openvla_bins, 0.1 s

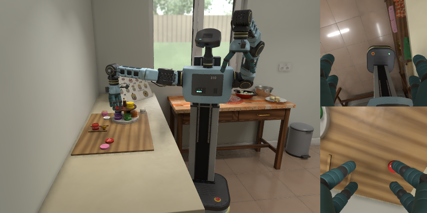R -269 -2 1380, 1 95 31, 42 28 -86, 51, tips 19 -34 131, 19 34 131, -19 34 131, -19 -34 131. L 353 -169 1046, 1 95 30, -99 -4 16, 112, tips 19 66 131, 19 -66 131, -19 -66 131, -19 66 131. Base. Camera 605, 0 -95 -30

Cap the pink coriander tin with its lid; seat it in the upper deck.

123 141 109 128 114 124 117 128 128 128 128 128 128 128 128 128 128 128 128 128 128 128 128 128 128 255 128 128 128 128 128 128 128 128 128 128 128 128 128 128 128
